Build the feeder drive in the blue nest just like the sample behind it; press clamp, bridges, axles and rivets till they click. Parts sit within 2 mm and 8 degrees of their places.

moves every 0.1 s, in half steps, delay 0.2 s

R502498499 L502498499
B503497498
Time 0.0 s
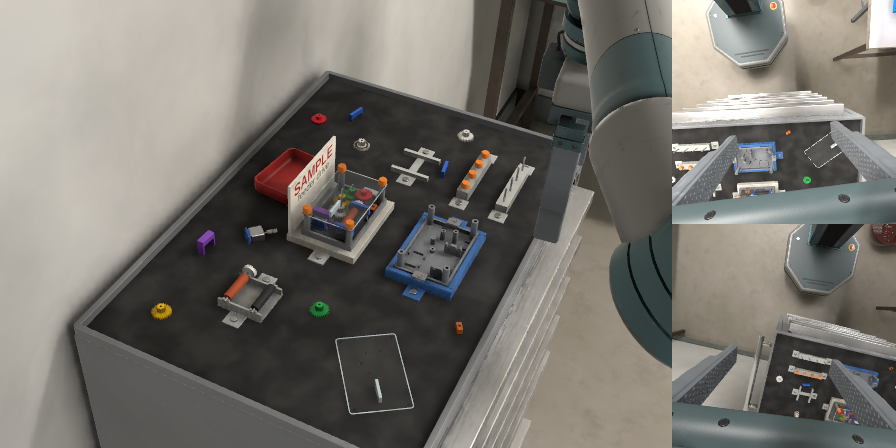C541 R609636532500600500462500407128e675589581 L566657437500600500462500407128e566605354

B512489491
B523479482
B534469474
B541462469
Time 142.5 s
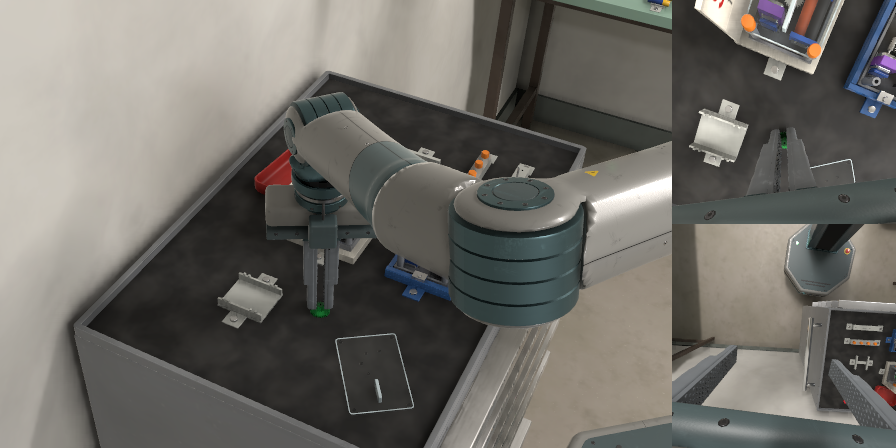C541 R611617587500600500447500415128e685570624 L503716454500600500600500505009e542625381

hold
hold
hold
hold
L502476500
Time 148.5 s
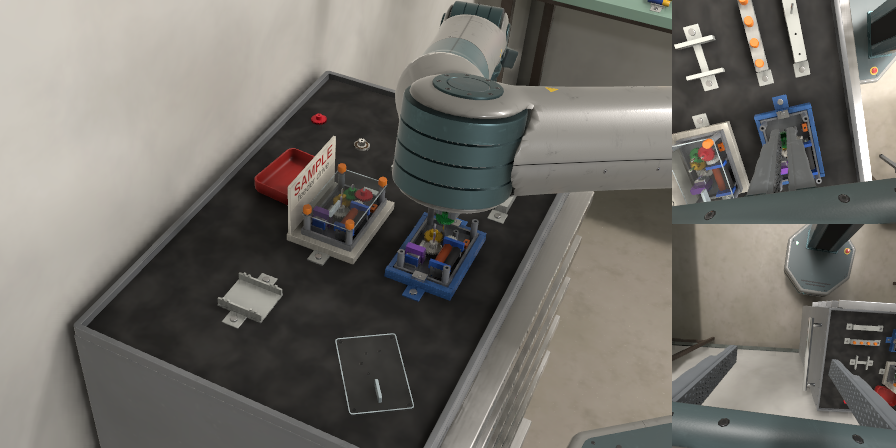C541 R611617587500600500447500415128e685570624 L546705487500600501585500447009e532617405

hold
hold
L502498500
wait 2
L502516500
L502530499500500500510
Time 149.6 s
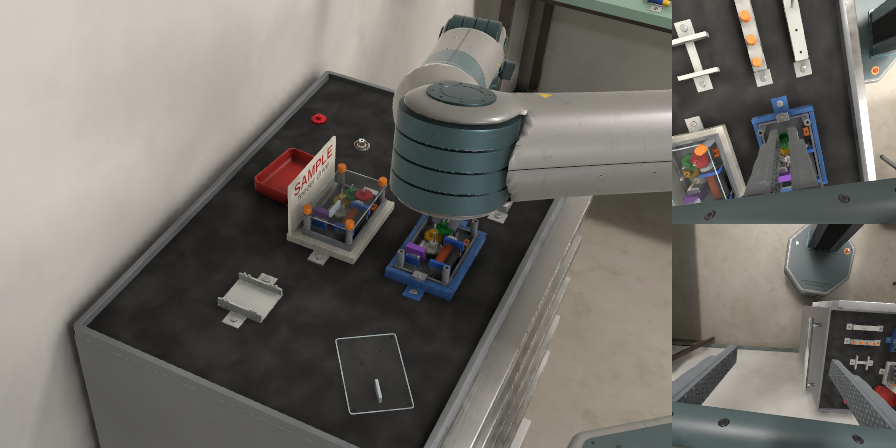C541 R611617587500600500447500415128e685570624 L546710487500600500585500447013e531619406

hold
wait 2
L502474500e501482502
L505448503e504466507
L527424525500498500500
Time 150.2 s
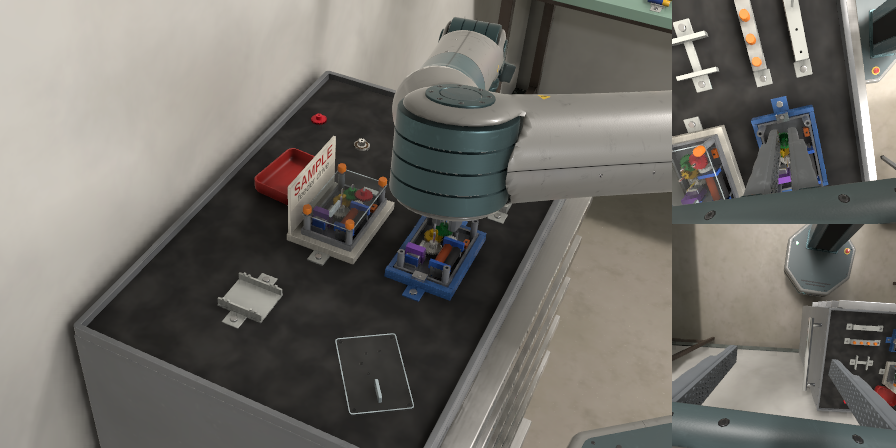C541 R611617587500600500447500415128e685570624 L546709487500600501585500447013e531619406

L558420551500496500500
L589440583498494500500
L612466608498492500500e482462658
L621488620498490500500e488470684
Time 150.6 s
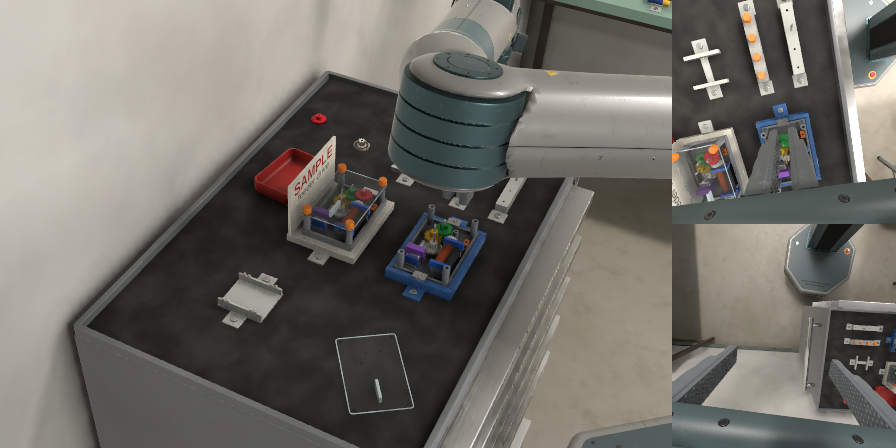C541 R611616587500600500447500415128e685570624 L553698493500600501586501448013e531611413

L620502616500490500500e497480680
L595522591
L566540559502494500500
L537548527
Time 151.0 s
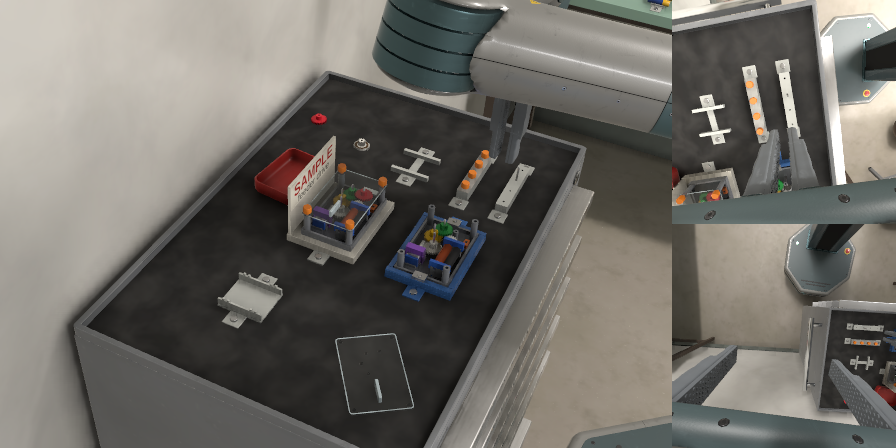C541 R611617588500600500447500415128e685570624 L571697512499600499588500453013e530607442

L517544508502498499500
L504530499
L500514498
hold
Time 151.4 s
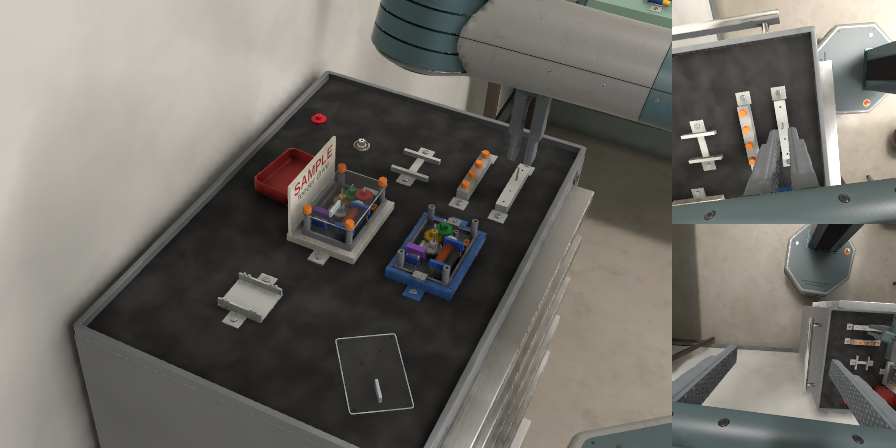C541 R611617587500600500447500415128e685570624 L575704515500600500589500454013e529612449

hold
hold
hold
L500506498
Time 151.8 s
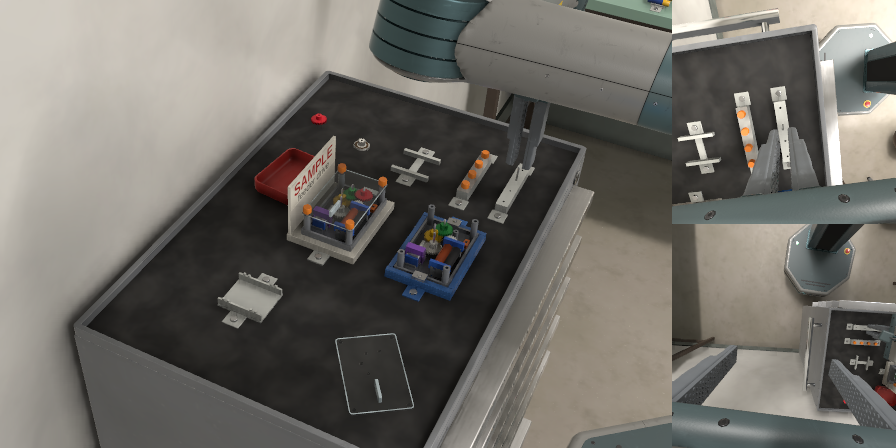C541 R611617587500600500447500415128e685570624 L575705515500600500589500454013e529612449

L499514498
L499522498
L499524498
L500520498
L500514498
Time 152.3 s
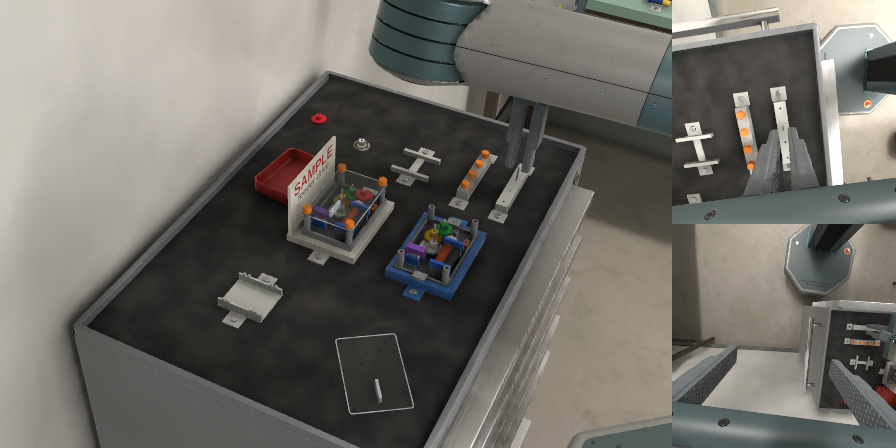C541 R611617587500600500447500415128e685570624 L575707515500600500589500454013e529615449

hold
hold
hold
L502498499500500500487
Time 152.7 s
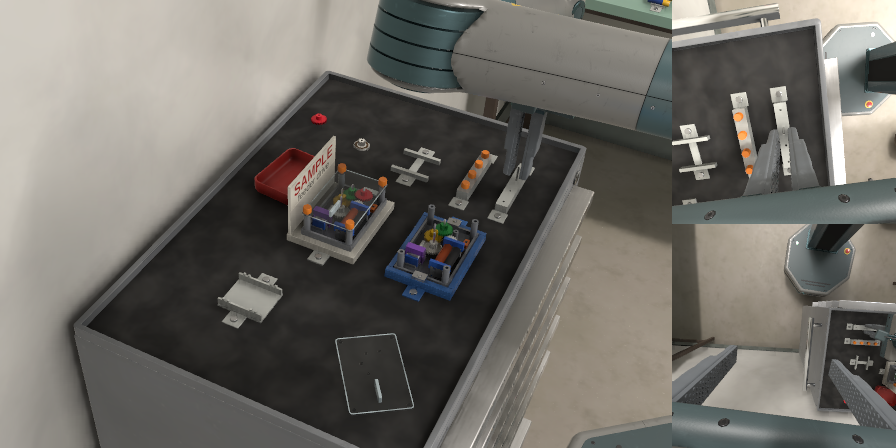C541 R611617587500600500447500415128e685570624 L575710515500600500589500454013e529616449

hold
hold
L500498498
hold
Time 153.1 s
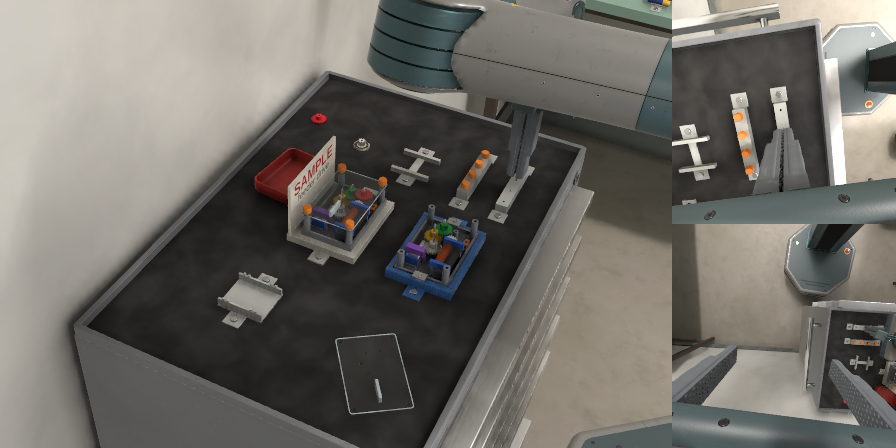C541 R611617587500600500447500415128e685570624 L575710515500600500589500454001e529616449

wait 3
L501498496
hold
hold
L501478496
L499452494e505462489
L493420486500492500500
L483402469500482500500
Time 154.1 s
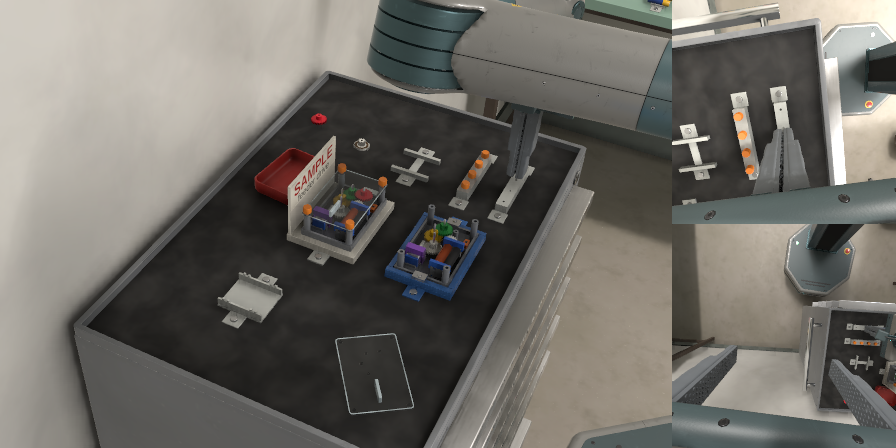C541 R611617587500600500447500415128e685570624 L575709515500600500589500454002e529614448

L457418438500458500500
L433446405500438500500e504474359
L414476380500422500500e508496333
L406490370500416500500e516510325
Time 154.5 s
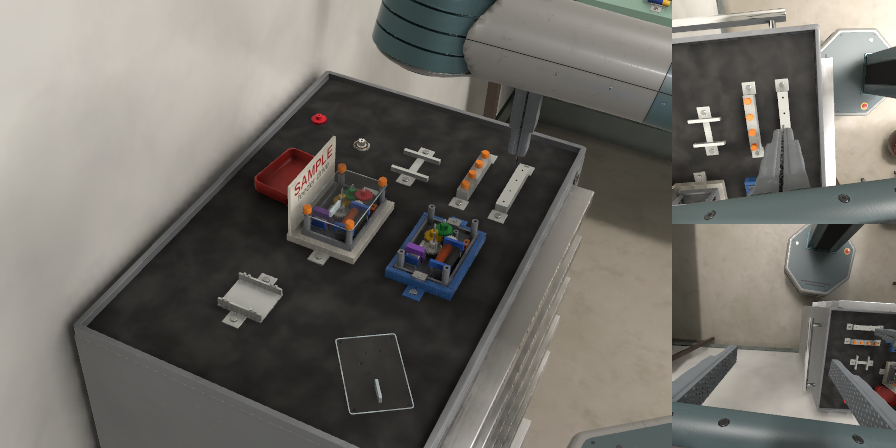C541 R611617587500600500447500415128e685570624 L571695510500600500594500466001e530606435

L412500373500418500500e524520335
L420506388500426500500
L444524418498446500500
L467538451498466501500
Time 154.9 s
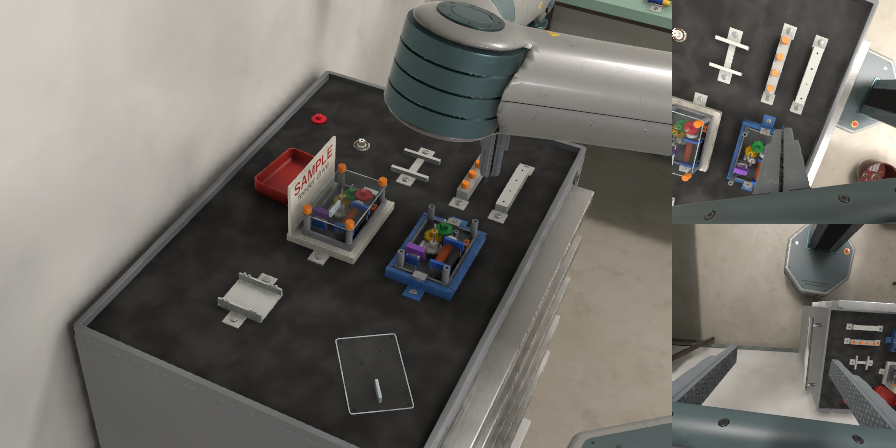C541 R611617587500600500447500415128e685570624 L556693490500600501599500511001e533608407

L485544478498484501500
L496538493
L500524498
hold
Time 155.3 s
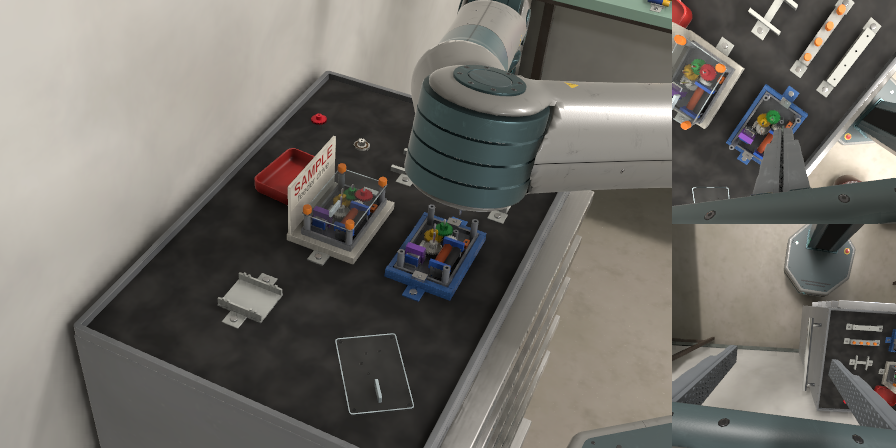C541 R611617587500600500447500415128e685570624 L550699482500600500595500530001e534613400

hold
hold
hold
hold
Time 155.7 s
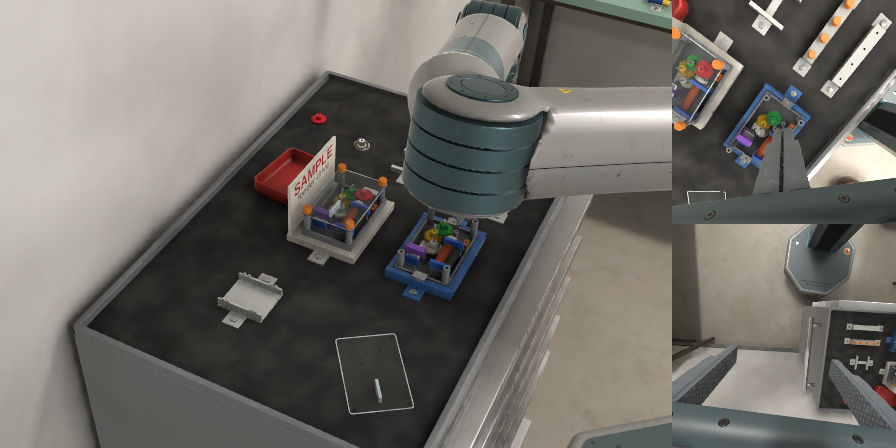C541 R611617587500600500447500415128e685570624 L550702481500600500595500530001e534614400

hold
L502498500
L501498502
hold
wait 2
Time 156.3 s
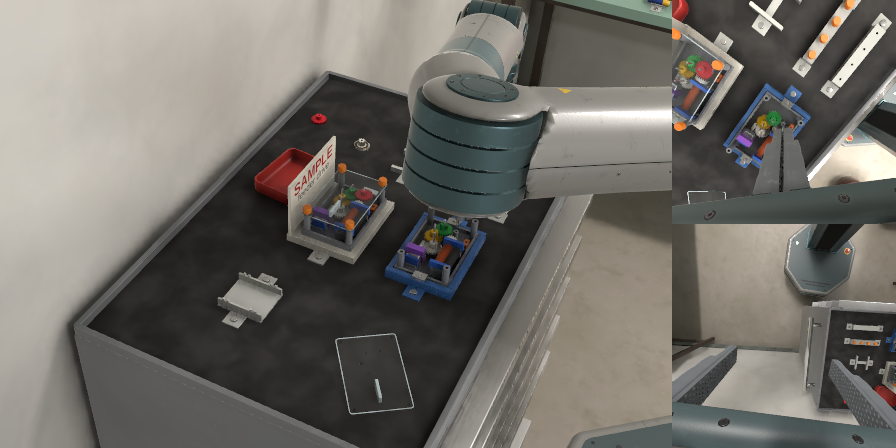C541 R611617587500600500447500415128e685570624 L550702482500600500595500530001e534614401

hold
L502500499
hold
L500504498
L500506498
L500508498
L502508499
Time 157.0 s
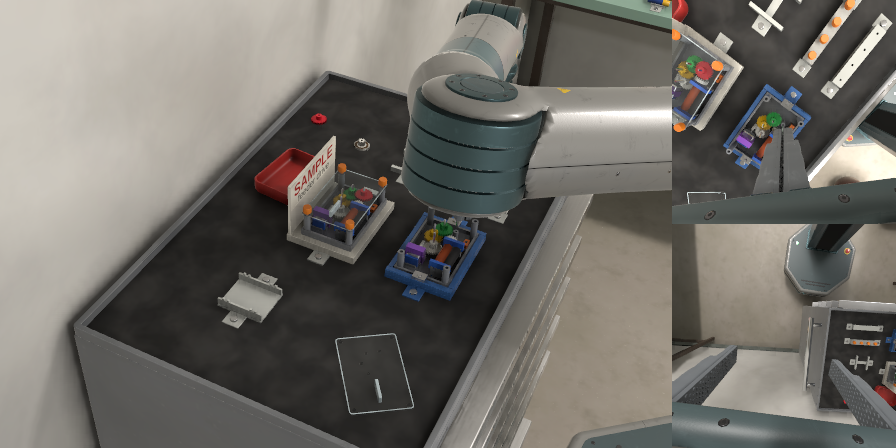C541 R611617587500600500447500415128e685570624 L550702482500600500595500530001e534614401

L502508499
L502508499
hold
hold
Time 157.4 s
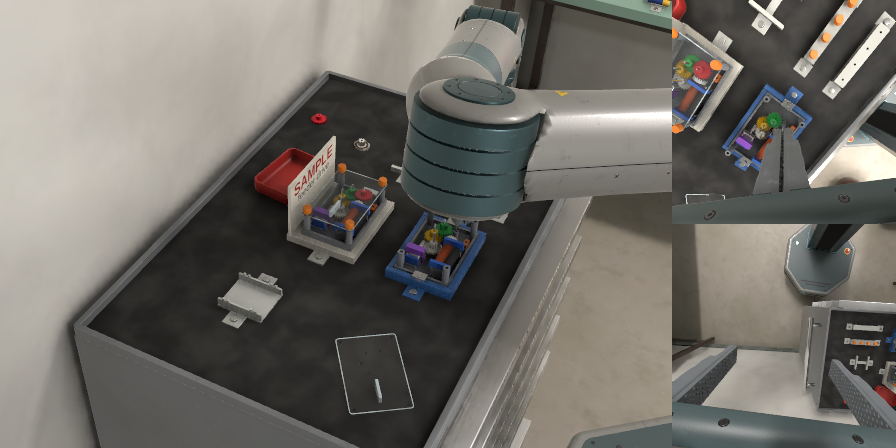C541 R611617587500600500447500415128e685570624 L550704482500600500595500530001e534615401

hold
hold
L502510500
L502520500
L502528500e495508511
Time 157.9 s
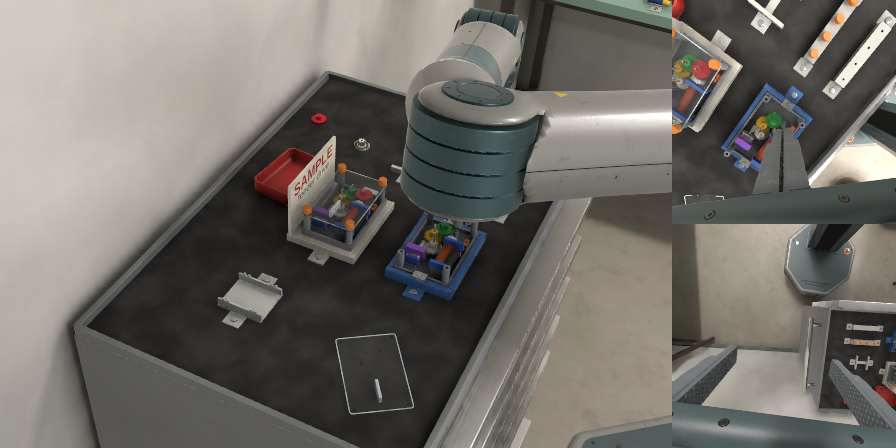C541 R611617587500600500447500415128e685570624 L550704482500600500595500530001e533615401

L502526499
L502522499
L502520499
hold
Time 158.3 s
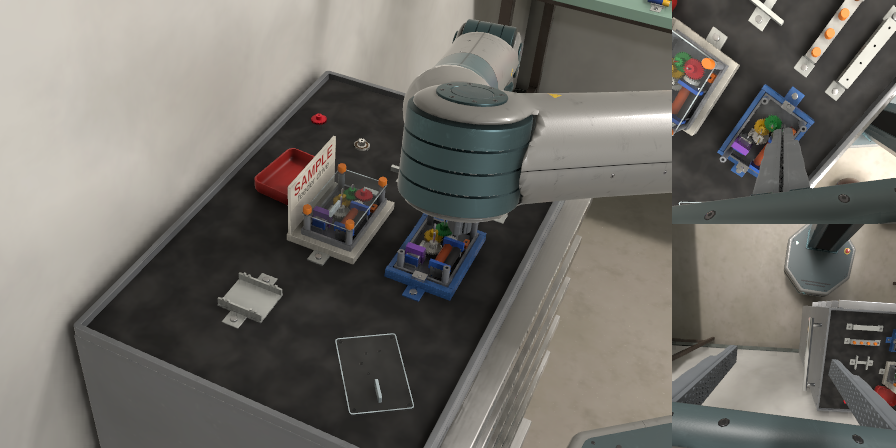C541 R611617587500600500447500415128e685570624 L550708482500600500595500530001e533617402

hold
hold
hold
hold
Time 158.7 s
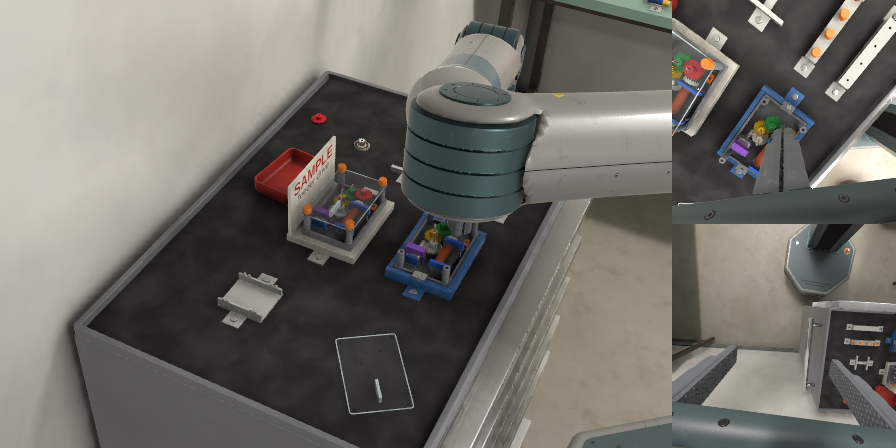C541 R611617587500600500447500415128e685570624 L550709482499600501595501530002e533617402

hold
L503510497
L503504497
L503498497
L503496497
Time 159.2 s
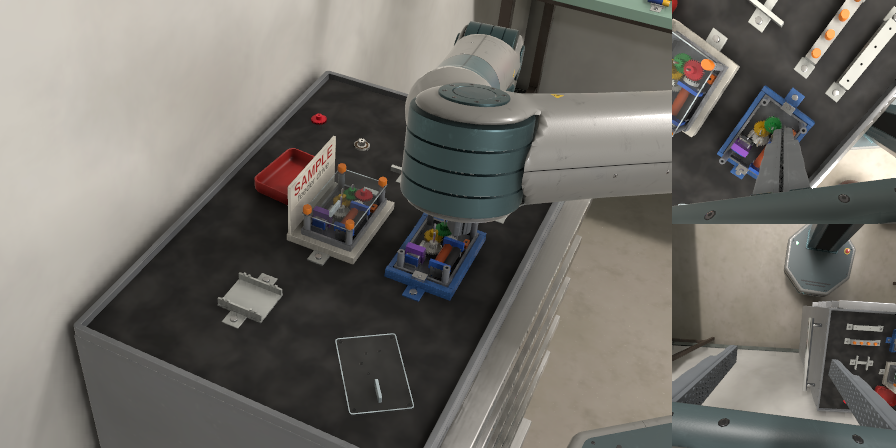C541 R611617587500600500447500415128e685570624 L550709482499600501595500530001e533617402

L503494497
hold
hold
L503494497500500500511
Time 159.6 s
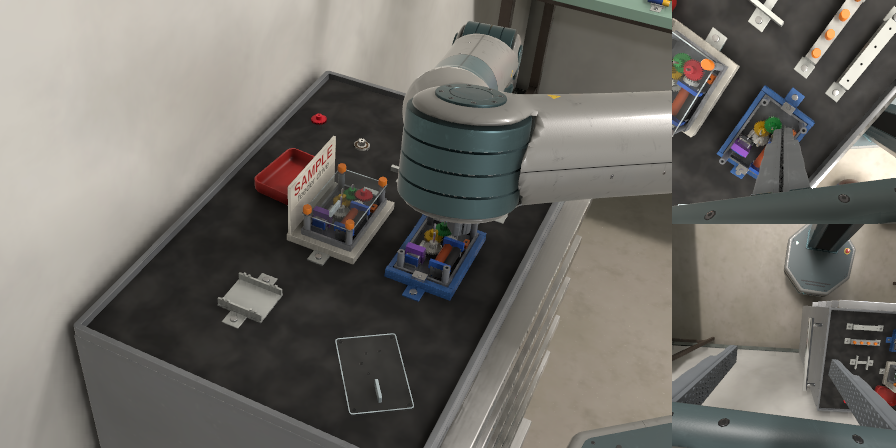C541 R610617587500600500447500415128e685570624 L550709482500600501595500530001e533617402

hold
hold
hold
L502496500
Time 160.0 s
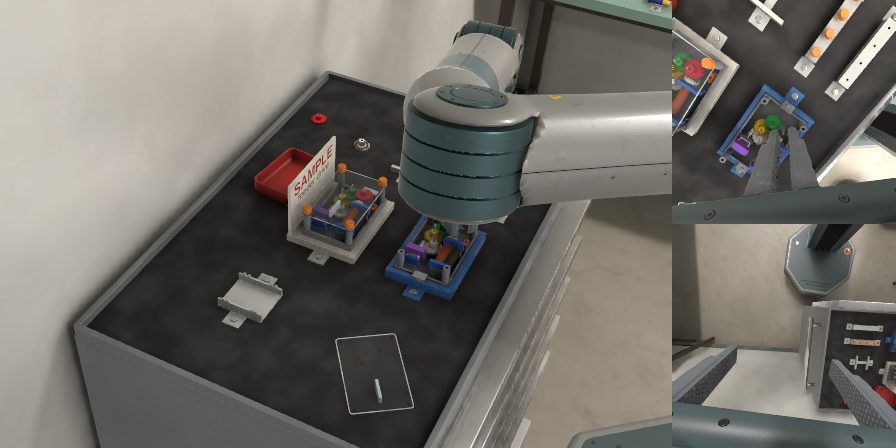C541 R611616587500600500447500415128e685570624 L550708482500600501595500530012e533617401

L502476500
L498454508500502500507
L479440534500510500500
L459444566500520500500
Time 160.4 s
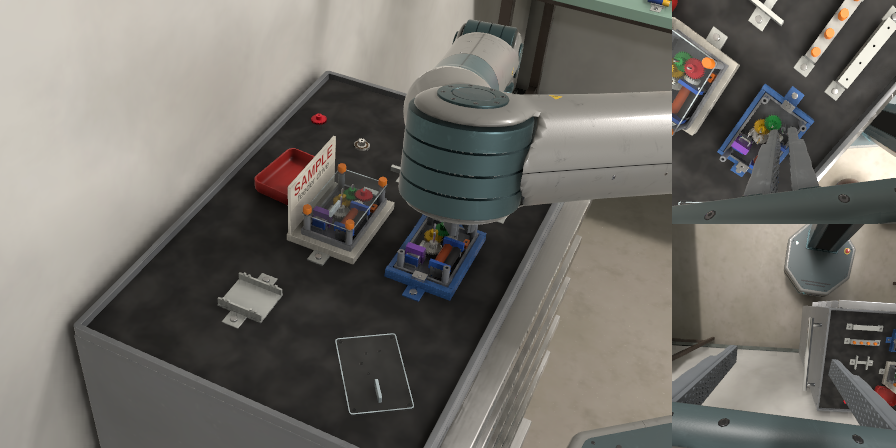C541 R611617587500600500447500415128e685570624 L550706482500600501595500530012e533615401

L436460602500530500500e480472598
L422478625498536500500e476482624
L414490640500540500500e477492634
L414496642500542502500e481504635
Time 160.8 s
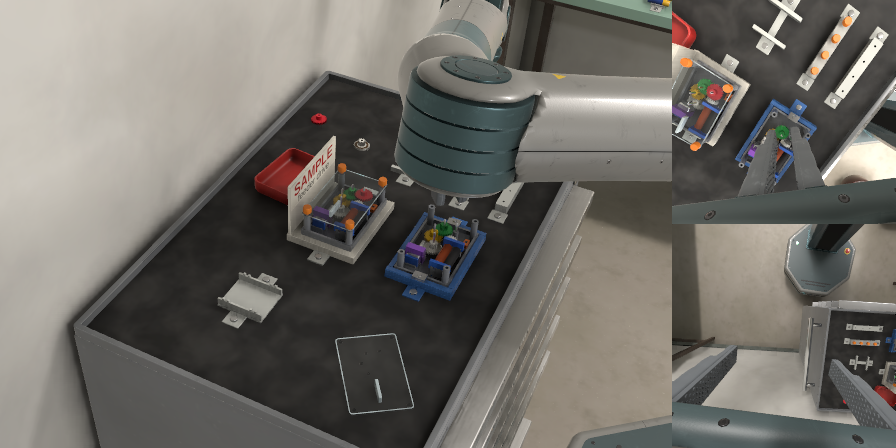C541 R611616587500600500447500415128e685570624 L543698492500600500598500519019e531611413

L412498641501544502500e487512637
L412498641501544502500e494516643
L412498641501544502500
L412500641501542502500
